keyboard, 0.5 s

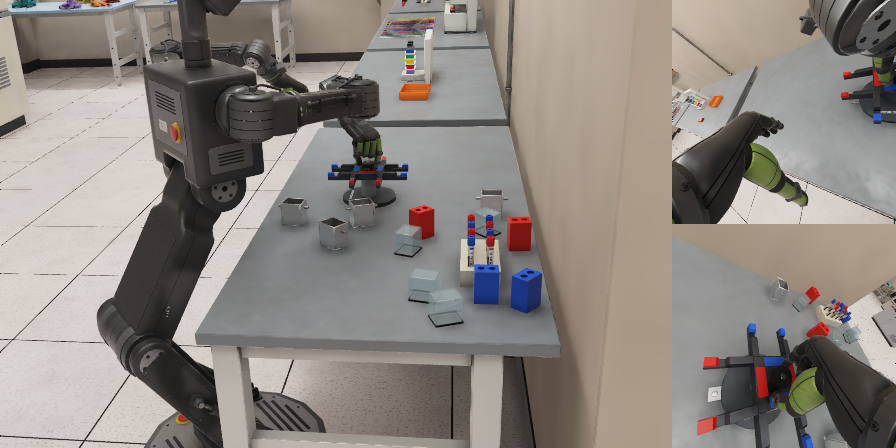R 55 650 2007, 0 100 0, 73 0 -69, 24, tips 12 20 124, 15 74 126, 7 45 63, -10 42 57, -22 41 52. L -142 559 2186, 0 100 0, -84 0 -54, 96, tips 15 12 123, 21 -106 124, 4 -106 125, -13 -107 122, -28 -104 102. Base. Camera 1606, -2 38 92, 100 5 0

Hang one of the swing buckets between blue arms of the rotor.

R> r22 z7 thumb 2 0 1 index 0 1 1 middle -1 -1 8 ring 0 -1 6 little 0 -1 5
